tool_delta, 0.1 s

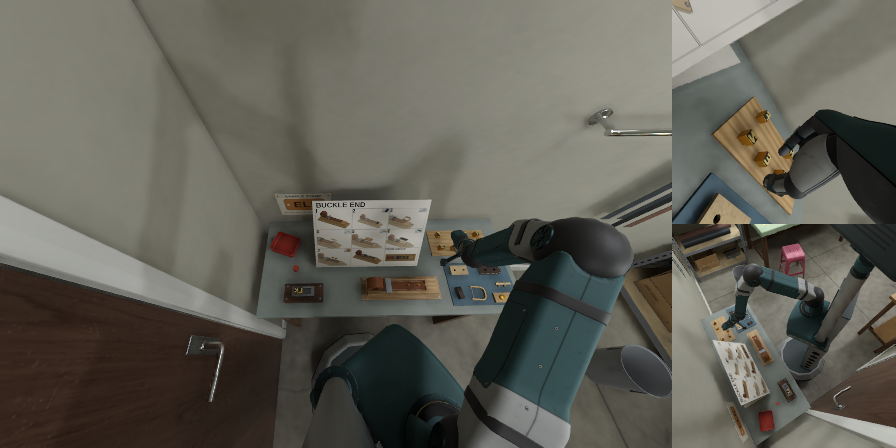R 482 822 363, 37 93 -2, 5 0 100, 19, tips 15 23 125, 16 70 126, 6 44 74. Base. Head 55 60. Camera 904, 0 87 50, 100 0 0

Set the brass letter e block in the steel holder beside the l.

R491516512500499500501t500500500i500500500m500500500 E499500
